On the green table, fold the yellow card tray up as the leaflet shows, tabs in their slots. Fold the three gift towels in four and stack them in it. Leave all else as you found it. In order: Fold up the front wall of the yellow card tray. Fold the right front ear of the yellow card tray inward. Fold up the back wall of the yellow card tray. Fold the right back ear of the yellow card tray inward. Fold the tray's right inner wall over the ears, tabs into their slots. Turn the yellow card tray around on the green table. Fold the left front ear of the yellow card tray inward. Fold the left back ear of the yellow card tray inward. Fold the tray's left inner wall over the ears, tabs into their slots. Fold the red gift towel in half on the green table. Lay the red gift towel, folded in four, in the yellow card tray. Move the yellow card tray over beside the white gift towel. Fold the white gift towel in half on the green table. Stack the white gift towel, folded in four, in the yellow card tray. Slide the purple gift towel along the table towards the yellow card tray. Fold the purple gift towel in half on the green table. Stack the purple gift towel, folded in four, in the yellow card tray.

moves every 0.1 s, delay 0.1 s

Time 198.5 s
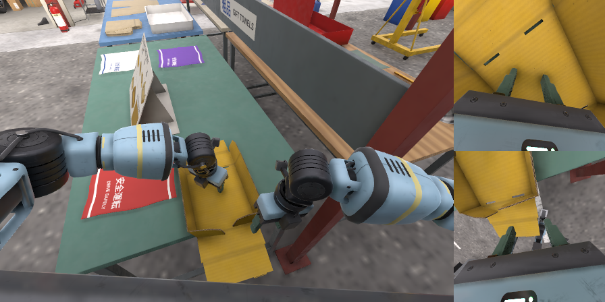C549 R523627297478597494594522526060e609574279 L488645339510598516585500448050e415565301

hold
hold
hold
L499507502
hold
L499506502
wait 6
R499501499502495499500 L499507502
R499502498504489498500 L499509502
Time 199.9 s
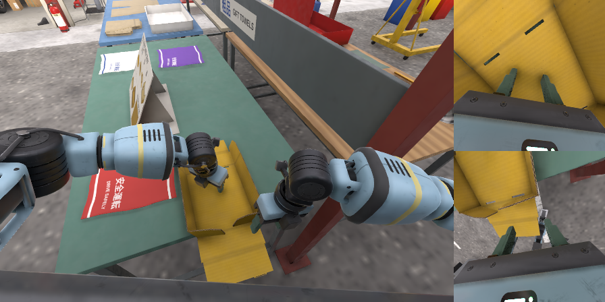C549 R523627297478597494594522526060e609574279 L488645339509598516586500449050e416565301

R499503497504487497500 L499509505
R500503497504487497500 L499509508
R499502497505487497500 L499509511
R499502498505486497500 L499509512
R499502497505487497500 L499509511
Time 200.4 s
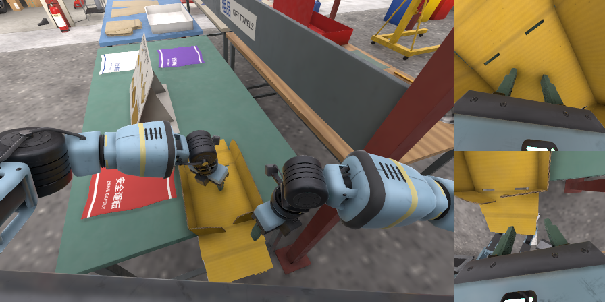C549 R523628295484599498586515548060e607573281 L488645341509598515586500449050e417565301

R499502497505487497500 L499509511
R499502497504487497500 L499509512
R499502498504487497500 L499509511
R499502498505487497500 L499509510
R498502497505487497500 L499508511
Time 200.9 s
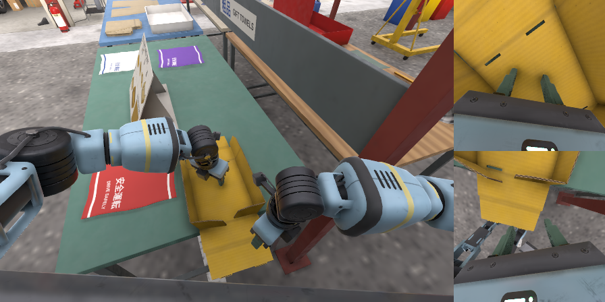C549 R522628293489599504572505569060e605573283 L488645345509598515586500449050e419565302

R498502497504487498500 L499508512
R499502498504487497500 L499508511
R499502498505487497500 L499508510
R499502497505487497500e496495504 L499508510
R499502497505487497500 L499508511
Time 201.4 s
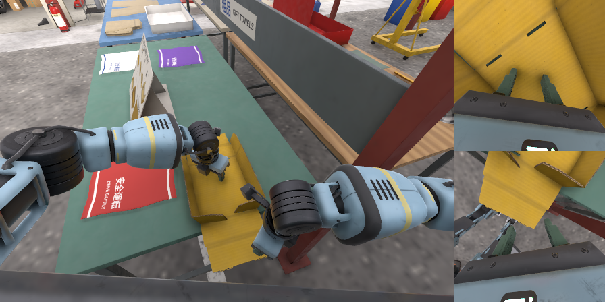C549 R521629290493599511552495585060e602572284 L489645350509598515586500449050e422565302

R498502497504487497500 L499508511
R498503497504487497500 L499508511
R498502498505487498500 L499508511
R499502497505487498500 L499508510
R498501497504487497500 L499508511
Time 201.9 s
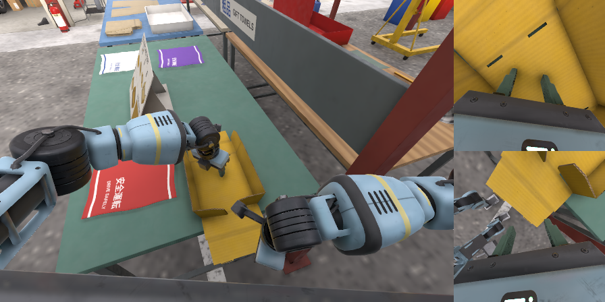C549 R521630288494598519529484594060e600570286 L489645355509598515586500449050e425566303

R498501498504487497500 L499508510
R498502498505487497500 L499508510
R499502497505487497500 L499508511
R498502497504487497500 L499507510
R498502497504487497500 L499507510
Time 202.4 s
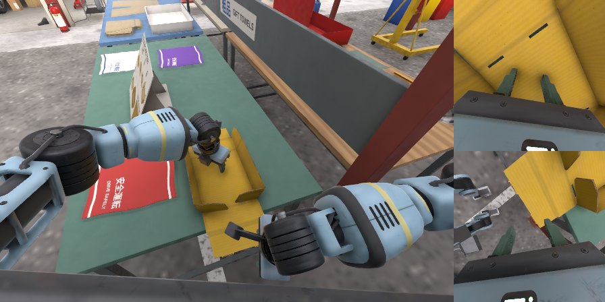C549 R520631286494596526503474597060e598569288 L489645359509598515586500449050e428566303

R498502497505487497500e495495505 L499507511
R498502497505487497500 L499507510
R498502498504488498500 L499507509
R499501499502492499500 L499507507
hold
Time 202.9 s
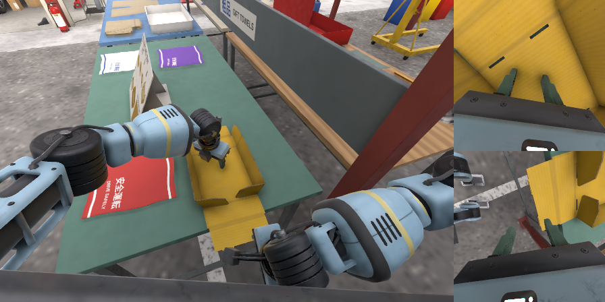C549 R519632284491594533478466592060e596568290 L489645363509598515586500449050e432567303

hold
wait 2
L499509501
L499511501
L499512501
hold
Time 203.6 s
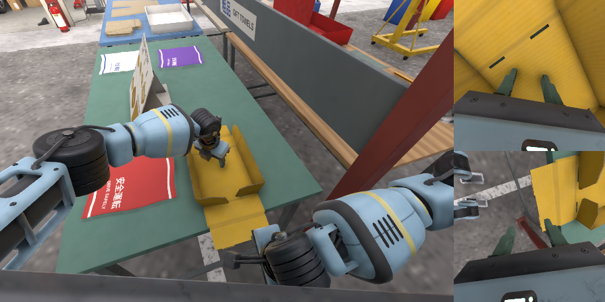C549 R518632284491594533476466591060e596567290 L489645364510598516586500449050e433567303

hold
L499513501
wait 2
R500511499505500501500
R501523496509499502500
R500527495510499503500
R499527499510499503500 L499512501
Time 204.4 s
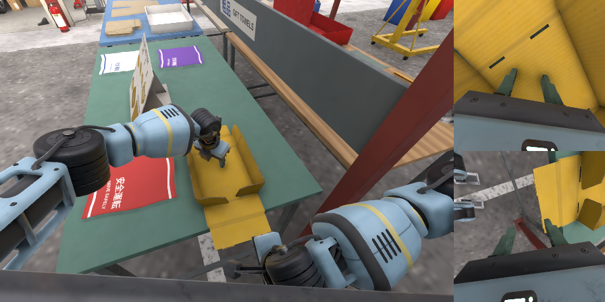C549 R519637282489591539476460588060e595572289 L489645364510598516586500449050e433567303

R496528501509499502500e493521493
R494528504508500502500e491519494
R492527507506500502500e490517495
R491525509505500502500e490515496
R494516507e493509497
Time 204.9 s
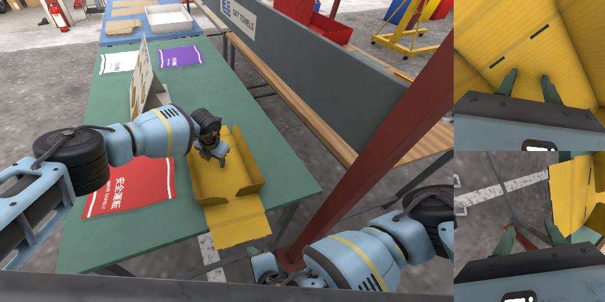C549 R516652283485583553477445580060e592583284 L489645364509598516586500449050e433567303

hold
R500500501500500500500
hold
hold
R499501507
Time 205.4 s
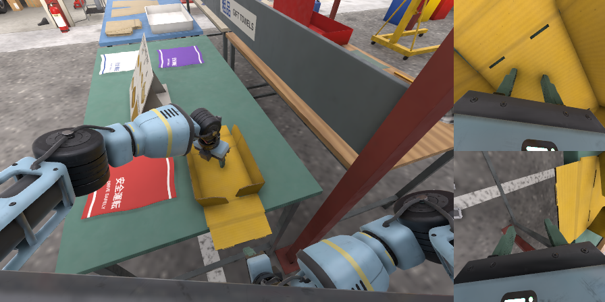C549 R515655284484582556477442578060e590586284 L489645364509598516586500449050e432567303

R498500512
R497500513
R497499512
R498496508
R499491505
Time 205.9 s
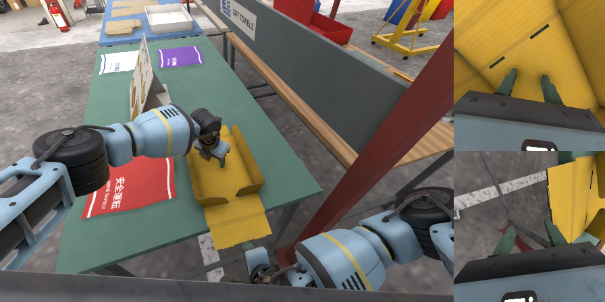C549 R513655288484582555477442579060e590584285 L489645364509598516586500449050e433567303

R499489505
R499489505
R499488505
R499488505e500491505
R499489506 L499513500
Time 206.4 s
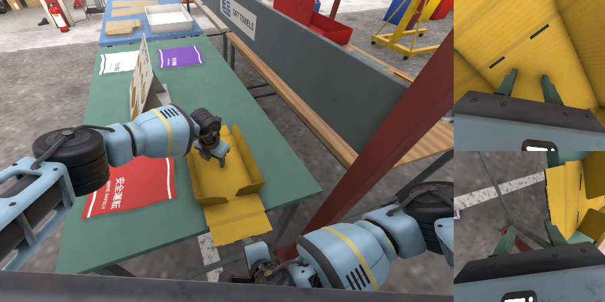C549 R513649289484582555477442579059e590581286 L489645364510598516586500449050e432567303

R499489506
R499490506
R499490507
R499489507
R499489507
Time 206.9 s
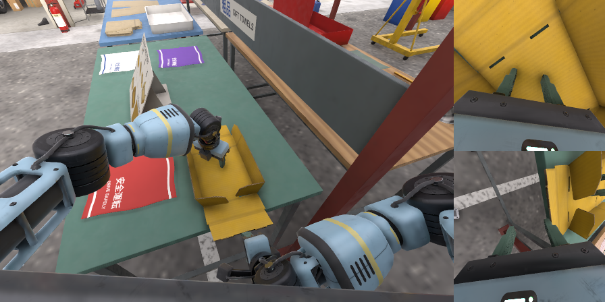C549 R513643291484582555477442579059e591578288 L489645364510598516586500449050e433567303

R498490508
R498490508
R498490508
R498491509
R498492509
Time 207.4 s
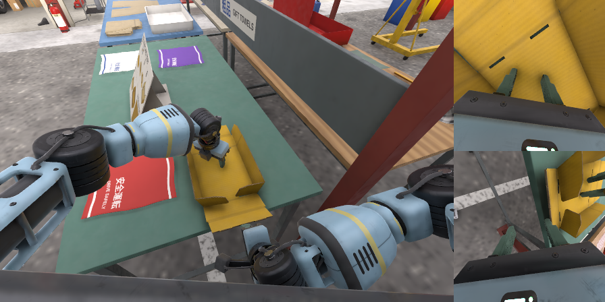C549 R512638294484582555477442579060e591574290 L489645364510598516586500449050e433567303

R498492509e499490505
R498492510
R498492510
R498493511
R498494510
